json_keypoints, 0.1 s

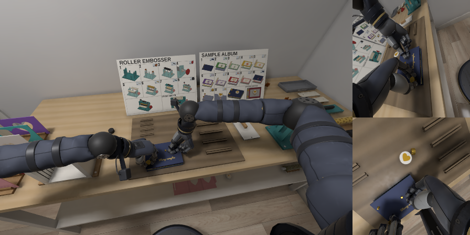R 446 -49 47, -22 68 -70, 21 -66 -72, 0, tips 16 41 124, 24 50 125, 5 46 122, -9 41 61, -21 40 55. L 408 51 48, 0 1 -100, -43 90 1, 12, tips 16 -33 125, 23 -60 126, 6 -62 126, -10 -41 58, -22 -41 52. Base. Head -10 46. Camera 129 -14 575, 69 -12 -72, -17 -98 0
{"right": {"points": [472.4, -130.5, 131.0, 444.1, -41.9, 54.6, 448.3, -55.2, 40.3], "thumb": [16.0, 40.8, 123.8], "index": [23.8, 50.1, 125.0], "middle": [5.1, 46.1, 122.4], "ring": [-9.4, 40.8, 60.5], "little": [-21.1, 40.2, 54.6]}, "left": {"points": [408.3, 49.1, 168.0, 400.9, 65.3, 48.2, 414.8, 35.9, 47.8], "thumb": [16.2, -33.1, 124.6], "index": [23.4, -59.5, 125.5], "middle": [6.3, -61.7, 125.6], "ring": [-9.6, -41.0, 58.1], "little": [-21.5, -40.8, 52.2]}, "base": [0.0, 0.0, 0.000], "head": [-0.175, 0.799]}

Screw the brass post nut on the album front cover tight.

{"right": {"points": [472.3, -131.2, 128.5, 443.8, -42.5, 52.3, 448.0, -55.7, 37.9], "thumb": [15.9, 44.1, 123.4], "index": [22.6, 48.1, 124.5], "middle": [5.7, 50.2, 124.7], "ring": [-9.5, 41.1, 60.6], "little": [-20.8, 40.2, 54.5]}, "left": {"points": [408.7, 50.8, 167.9, 407.1, 61.2, 48.0, 409.8, 41.4, 47.9], "thumb": [15.3, -41.4, 121.5], "index": [22.7, -55.6, 124.4], "middle": [5.6, -57.1, 123.6], "ring": [-9.7, -41.3, 57.5], "little": [-21.4, -41.4, 51.7]}}
